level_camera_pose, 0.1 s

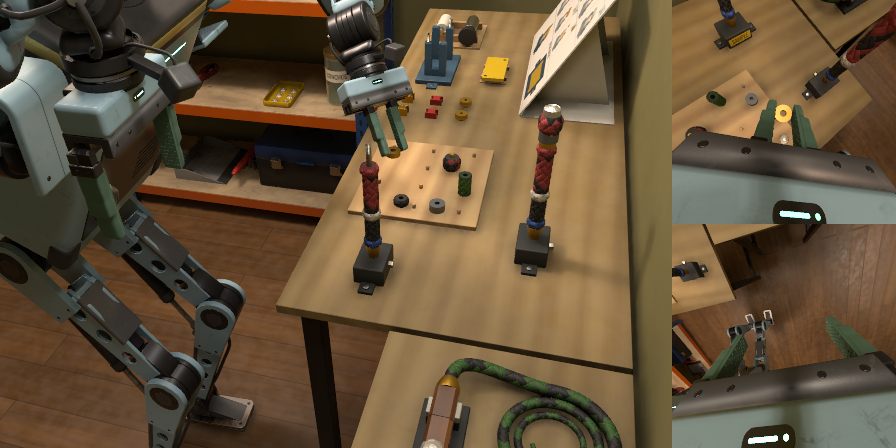R -217 374 545, 0 100 0, -29 0 -96, 110. L 54 599 959, 26 76 -59, -91 0 -41, 22. Base. Camera 741, -4 62 78, 100 7 0
R446593386500600500471500404110 L514650490526576441409500459022 B500500500

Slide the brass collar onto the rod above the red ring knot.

L511639480527576441409500459000
